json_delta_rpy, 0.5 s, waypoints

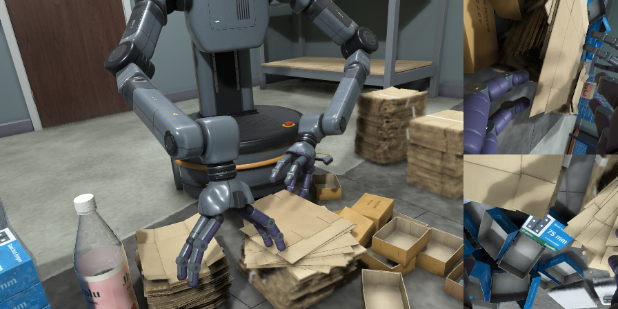R 786 -210 177, 30 -2 -95, -34 93 -12, 151, tips 22 -108 162, 22 108 163, -22 108 162, -22 -108 162. L 518 20 156, 59 -60 -55, 39 -38 84, 94, tips 22 87 176, 22 -26 176, -22 -26 176, -22 87 176. Camera 1359 -318 636, -91 20 -35, 24 97 -9

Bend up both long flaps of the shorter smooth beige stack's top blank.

{"right": {"position": {"x": -0.4, "y": -0.5, "z": -3.2}, "rotation": {"roll": -0.7, "pitch": -0.3, "yaw": 0.0}, "thumb": {"thumb_x": 0.0, "thumb_y": 0.1, "thumb_z": 0.0}, "index": {"index_x": 0.0, "index_y": -3.8, "index_z": 2.5}, "middle": {"middle_x": 0.0, "middle_y": 0.6, "middle_z": -0.4}, "ring": {"ring_x": 0.0, "ring_y": -0.6, "ring_z": -0.4}}, "left": {"position": {"x": 1.5, "y": -2.5, "z": 4.0}, "rotation": {"roll": -2.0, "pitch": -2.6, "yaw": -2.3}, "grip": 0.57, "thumb": {"thumb_x": 0.0, "thumb_y": -0.2, "thumb_z": 1.1}, "index": {"index_x": 0.0, "index_y": 7.7, "index_z": 0.0}, "middle": {"middle_x": 0.0, "middle_y": 7.7, "middle_z": 0.0}, "ring": {"ring_x": 0.0, "ring_y": 0.1, "ring_z": -0.1}}}
